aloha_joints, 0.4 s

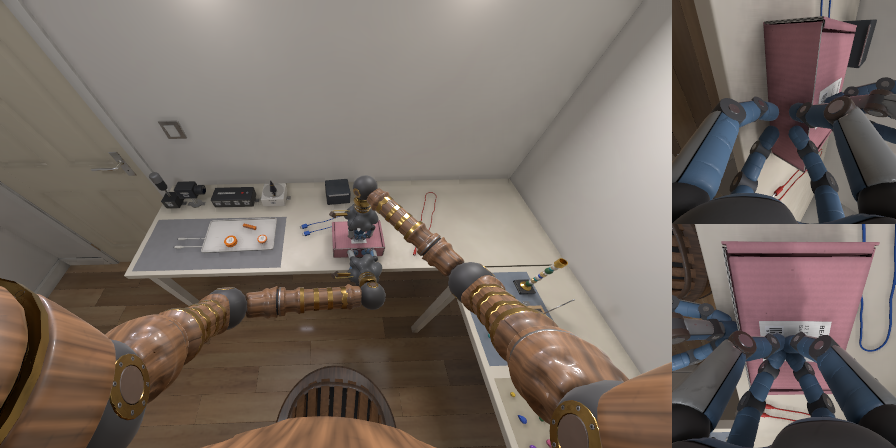R joints 21 42 -68 79 38 -95 83, 706 -46 91, 2 0 -100, 79 -62 1, 5, tips 0 -10 178, 8 2 178, 0 15 177, -9 2 178. L joints 29 32 -109 95 -24 -84 -43, 620 -56 53, 80 10 -59, 33 75 57, 26, tips 0 23 179, 23 0 179, 0 -23 179, -23 0 179. Torso joints 567. Base. Camera 111 5 943, 60 5 -80, 8 -100 0
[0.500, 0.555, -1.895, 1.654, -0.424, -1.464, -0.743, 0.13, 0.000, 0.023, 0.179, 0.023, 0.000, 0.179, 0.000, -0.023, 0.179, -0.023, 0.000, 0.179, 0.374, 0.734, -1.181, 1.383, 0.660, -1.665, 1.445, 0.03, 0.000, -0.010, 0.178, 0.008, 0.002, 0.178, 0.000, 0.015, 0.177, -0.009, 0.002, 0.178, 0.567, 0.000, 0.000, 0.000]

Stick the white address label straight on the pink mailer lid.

[0.521, 0.549, -1.923, 1.683, -0.433, -1.487, -0.743, 0.14, 0.000, 0.024, 0.179, 0.024, 0.000, 0.179, 0.000, -0.024, 0.179, -0.024, 0.000, 0.179, 0.427, 0.716, -1.210, 1.475, 0.651, -1.706, 1.469, 0.00, 0.000, -0.001, 0.173, -0.007, 0.000, 0.169, 0.000, 0.003, 0.170, 0.005, 0.000, 0.169, 0.568, 0.000, 0.000, 0.000]
